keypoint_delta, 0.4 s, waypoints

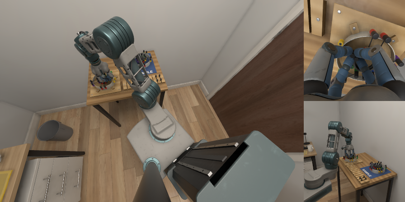R -330 589 491, 1 100 6, -97 0 26, 19, tips 0 -18 157, 12 0 157, 0 20 157, -12 0 157. Base. Camera 651, 0 89 46, 100 0 0

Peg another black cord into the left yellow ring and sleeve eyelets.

R501488500486501504514501496t500504499i494500497m500494498r506500497 B500500500
